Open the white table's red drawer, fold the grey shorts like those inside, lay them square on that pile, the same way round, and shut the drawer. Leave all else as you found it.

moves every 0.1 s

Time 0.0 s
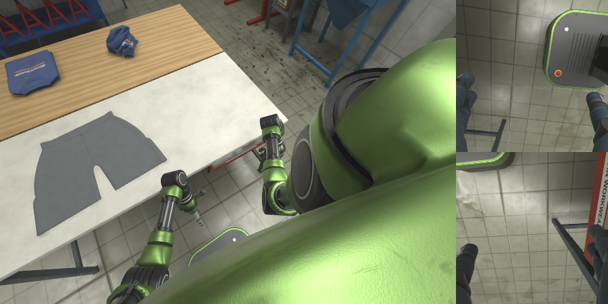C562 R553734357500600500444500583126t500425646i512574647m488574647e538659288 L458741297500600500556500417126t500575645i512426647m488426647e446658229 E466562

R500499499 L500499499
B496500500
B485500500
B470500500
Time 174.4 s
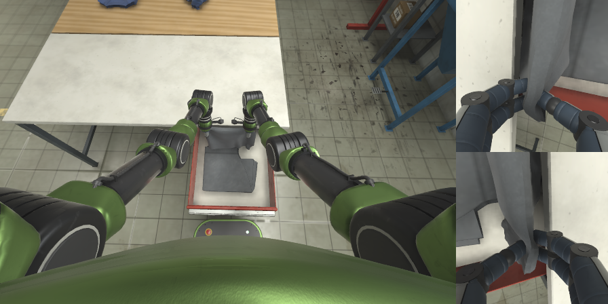C566 R524733380501595530502470595003t500487644i512507646m488507647e540636303 L472733382500595530498530405001t500509642i512491645m488491645e456635305 E500566

R500507478 L499507478
R500506477 L499505477
R500504476 L499504476
R500504476 L499504476
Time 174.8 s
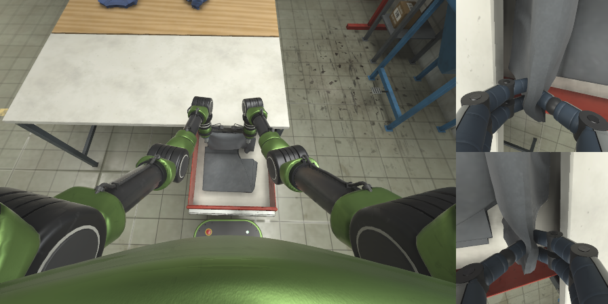C566 R524736373501595530502470595003t500487644i512507646m488507647e541642296 L472735374501595530498530405001t500509642i512491645m488491645e455642297 E500566

R500504476 L499504476
R500504476 L499504476501500500500
R500503476501500500500 L499504476
R500503476 L499503476501500500500
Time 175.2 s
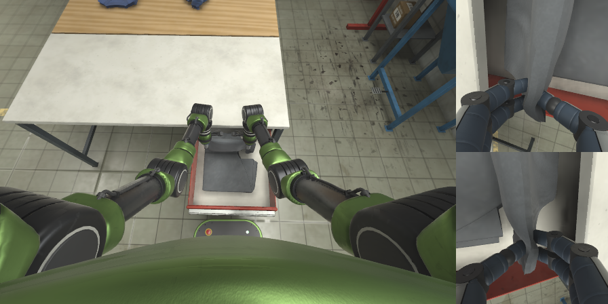C566 R523737366501595530502470595003t500487644i512507646m488507647e543648287 L472737367501595530498530405001t500509642i512491645m488491645e453647288 E500566

R500504477502500500500 L499504477501500500500
R499505478 L499505478501500500500
R500507479 L500507479502500500500
R500509480501500500500 L500509480
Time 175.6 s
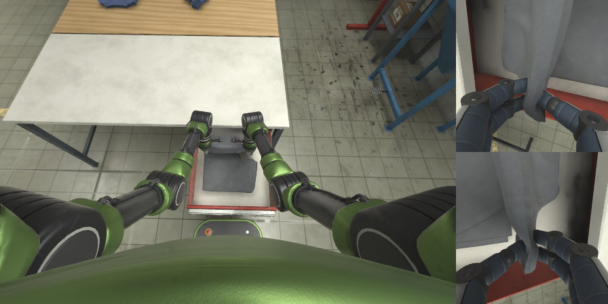C566 R523739359501595532502468595003t500487644i512507646m488507647e544652279 L472739361501595532498532405001t500509642i512491645m488491645e452651280 E500566

R500510482501500500500 L500511481
R500511484 L499510484501500500500
R500509487501500500500 L499509487501500500500
R500507490 L499507491
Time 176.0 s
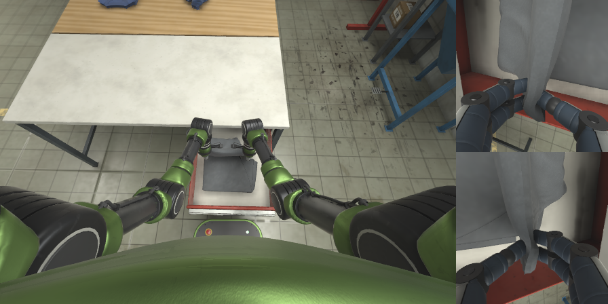C566 R523743354501594533502467594003t500487644i512507646m488507647e545653275 L471742355500594533498533406001t500509642i512491645m488491645e451653275 E500566

R500504494 L500505494
R500502497 L500502497
hold
hold
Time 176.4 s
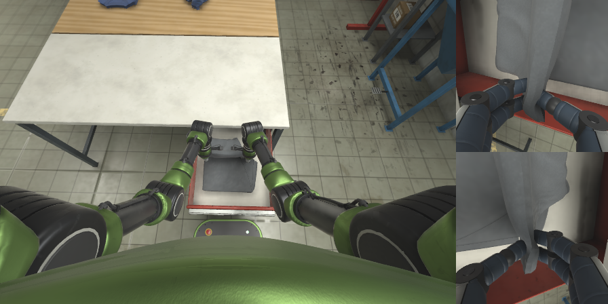C566 R523744353501594533502467594003t500487644i512507646m488507647e545654273 L471744354500594533498533406001t500509642i512491645m488491645e451654274 E500566

hold
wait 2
R500500497501500500500 L500500497
R500502495 L500502495501500500500
R500505491 L500506492
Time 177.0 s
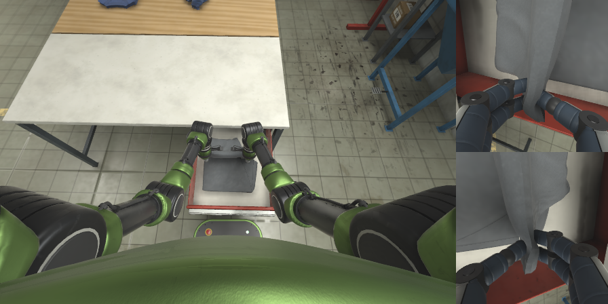C566 R523745352501594534502466594003t500487644i512507646m488507647e545654273 L471744353500594534498534406001t500509642i512491645m488491645e451654273 E500566

R500508489501500501500 L500508489
R500511486502500501500 L499511486502500500500
R500513484 L499513484
R500513482502501500500 L500514483502501499500
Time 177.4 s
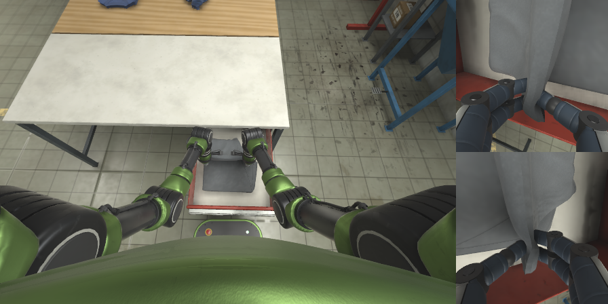C566 R523748348500593536502464593003t500487644i512507646m488507647e546655269 L471748350500594535498535406001t500509642i512491645m488491645e450655270 E500566

R500514482502501500500 L500514483502501499500
R500514482503501500500 L500514482503500500500
R500514482503500500500 L500514483503500500500
R500514482503500500500 L500515482503500500500
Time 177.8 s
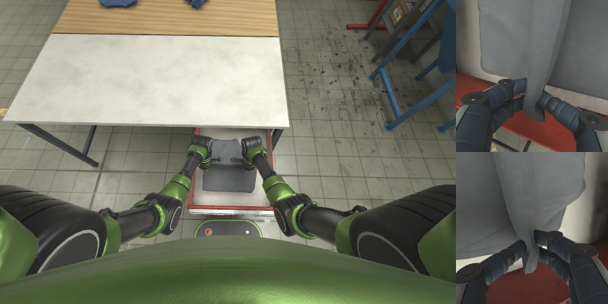C566 R523753343501592538503462592003t500487644i512507646m488507647e547657264 L471753344501592538498538408001t500509642i512491645m488491645e449656265 E500566

R500514482503500500500 L499514483
R500514482503500500500 L499514481502500500500
R500514482503500500500 L499514482503500500500
R500514482503500500500 L500514482503500500500
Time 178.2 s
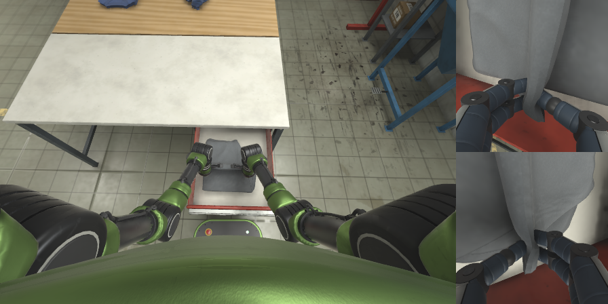C566 R523758338501591541503459591003t500487644i512507646m488507647e548658260 L471758339501591541498541409001t500509642i512491645m488491645e448657261 E500566

R499514482 L499514482503500500500
R499514482503500500500 L499514482503500500500
R500515482 L499514482503500500500
R500515482503500500500 L500514482503500499500
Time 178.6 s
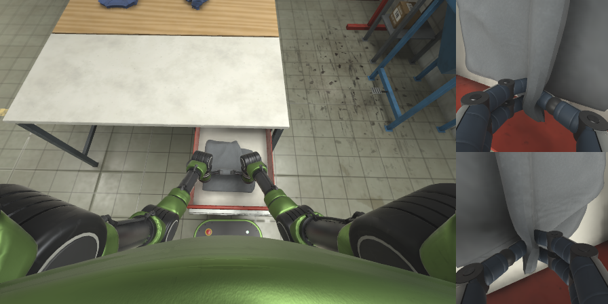C566 R523763333501590544503456590003t500487644i512507646m488507647e549658256 L471762334501590544498544410001t500509642i512491645m488491645e447658257 E500566

R500514482503500500500 L500514482503500499500
R500514482503500500500 L500514481503500500500
R500514482503500500500 L500514482503500500500
R499513481503500500500 L499513481503500500500
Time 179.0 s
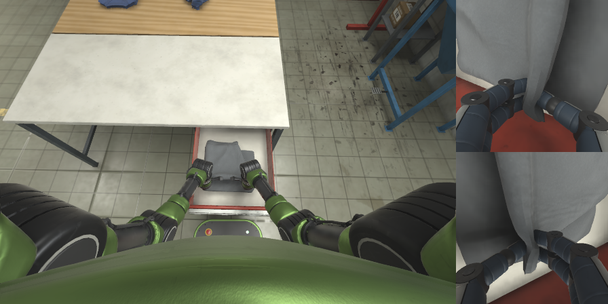C566 R522767328501588547503453588003t500487644i512507646m488507647e550659253 L471767329501589546498546411001t500509642i512491645m488491645e446659253 E500566

R499512480503500500500 L499513481503500500500
R500510481 L499511481
R500509483502500501500 L500508483502501500500
R500507486 L499506485
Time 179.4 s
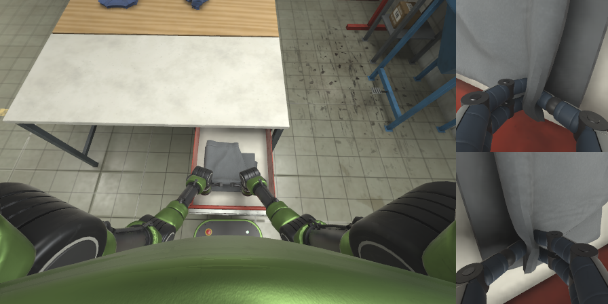C566 R522771322501587549503451587003t500487644i512507646m488507647e551659250 L471771324501587549498549413001t500509642i512491645m488491645e445659250 E500566

R500505489 L500504489501500500500
R500502493501500500500 L500503493
hold
hold
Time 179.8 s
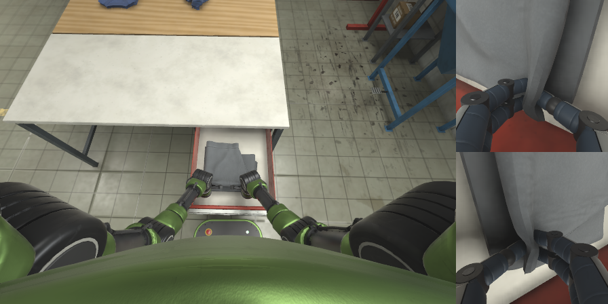C566 R522772320501586550503450586003t500487644i512507646m488508647e551659248 L471772321501587550498550413001t500509642i512490645m488491645e444659248 E500566

Li500521489
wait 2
R500500498499500500500 L499500497
R499499497 L499499496499500500500
R499499495497500500500 L498499495498500500500
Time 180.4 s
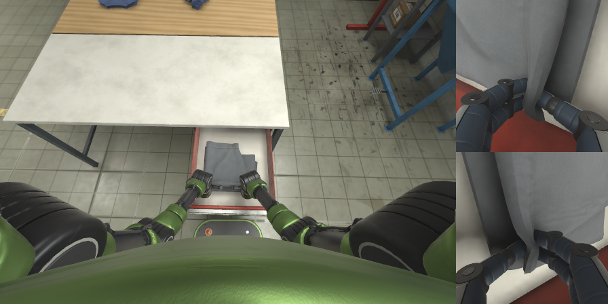C566 R522772319501587550503450587003t500487644i512507646m488508647e551659248 L471772320501587549498549413001t500509642i512490645m488491645e444659247 E500566

R498499494497499500500 L498499494497500500500
R498499493496499500500 L498499493496500500500
R498499492495499500500 L497499492495500500500
R498498492495500500500 L497499492495500500500
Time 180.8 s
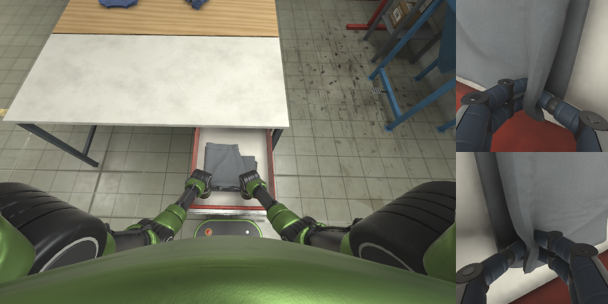C566 R521772317501589546502454589003t500487644i512507646m488507647e551659248 L470771318501589546498546411001t500509642i512490645m488491645e444659247 E500566

R498498492495500500500 L497499493495500500500
R498499494496500500500 L498499494
R499499495 L499499495497501500500
L499500496
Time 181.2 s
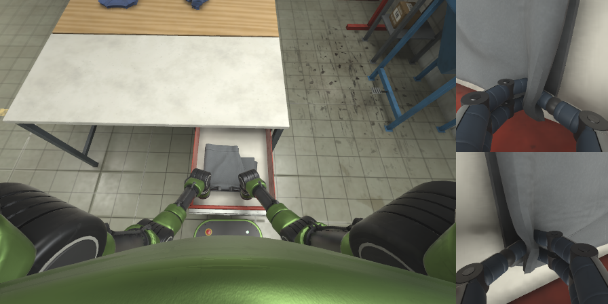C566 R521771315501591542502458591003t500487644i512507646m488507647e551659248 L469771317502591542498542409001t500509642i512490645m488491645e444659247 E500566

R500499498499500500500
R500500498
hold
hold
hold
L500499499
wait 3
Rt500527486i500478488m500476487 Lt500479488i500519490m500520490
R500499499t500514493i500491494m500490494 Lt500492496i500507496m500507496
R499499499t500495500i500511499m500510499 L499500499t500510502i500490500m500490500
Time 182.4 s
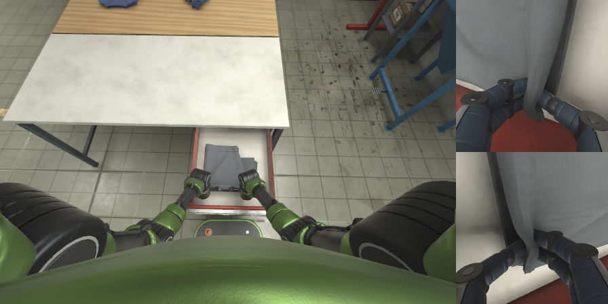C566 R521771315501591541502459591004t500486644i512507646m488507647e551659248 L469771316502591541497542409001t500509642i512490645m488491645e444659247 E500566

Rt500485502i500520500m500520500 Lt500519503i500482501m500481501
Rt500483502i500521500m500521500 Lt500521504i500481502m500480502
Rt500486502i500514501 Lt500515502m500486501
R500499500t500495500i500505500m500506500 Lt500505501i500495501m500495501
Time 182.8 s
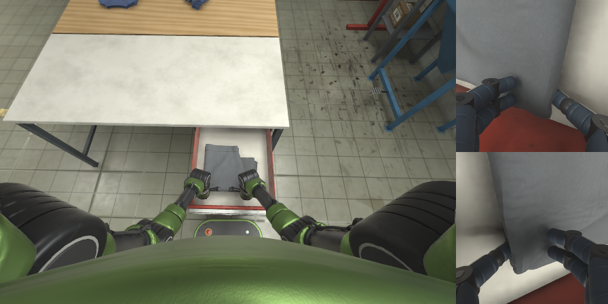C566 R521771315501591541502459591039t500471645i512528646m488528646e551659249 L469771316502591541497541409040t500529645i512472646m488472647e444659247 E500566

Rm500501500 Lm500499500
Rt500501500m500499500 L500499500
Rt500501500 L500498500t500496499i500504499m500504499
R500498499 L500497500t500493498i500506498m500506498
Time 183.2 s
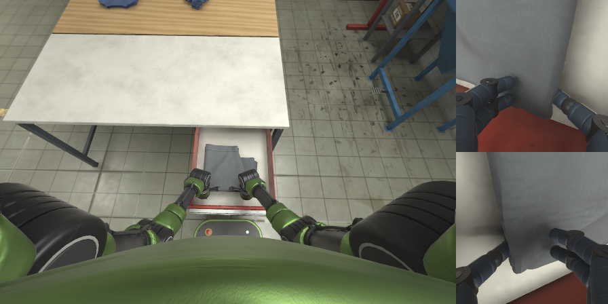C566 R521771315501591541502459591041t500470645i512528646m488529646e551659248 L469771317502591541497541409038t500528645i512473646m488473646e444659247 E500566

R500497499 Li500506499m500506499
R500497499 L500497499t500497500i500503500m500503500
R500497499 L500497498
R500497499 L500497498
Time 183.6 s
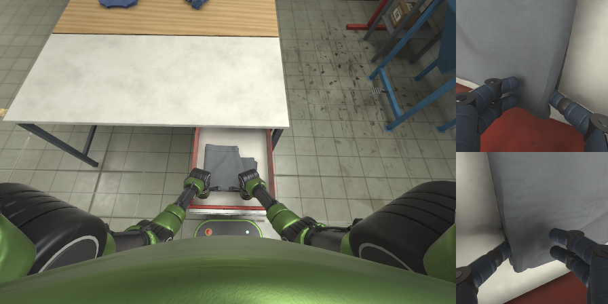C566 R521770315501591541502459591041t500470645i512528646m488529646e552659248 L469770316502591541497541409030t500524645i512477646m488477646e444659246 E500566

R500496498 L500497497
R500496498 L500496497
R500496497 L500495497
R500495496 L500495497t500503501i500497501m500497501
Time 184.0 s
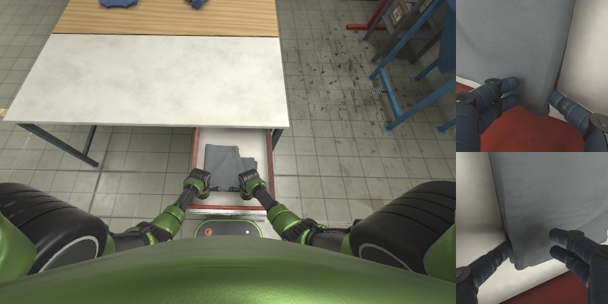C566 R521769315501591541502459591041t500470645i512528646m488529646e552659247 L469769316502591541497541409030t500524645i512477646m488477646e443659245 E500566

R500494496 L500494496t500505501i500495501m500495501
R500492496 L500492496
R500490497 L500490496m500497500
R500488497 L500488497
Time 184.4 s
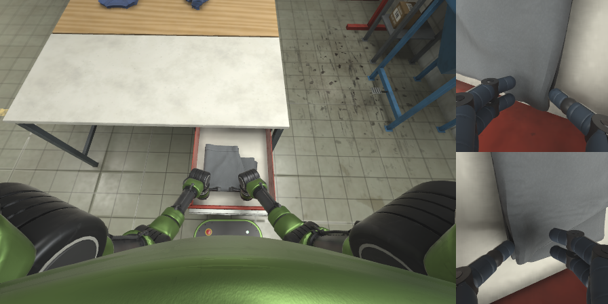C566 R521767314501591541502459591041t500470645i512528646m488529646e553659245 L469767315502591541497541409040t500529646i512472647m488472647e442659243 E500566

R501486497 L500486497
R500484497 L501484498
R500482498 L501482498
R500481498 L500481498
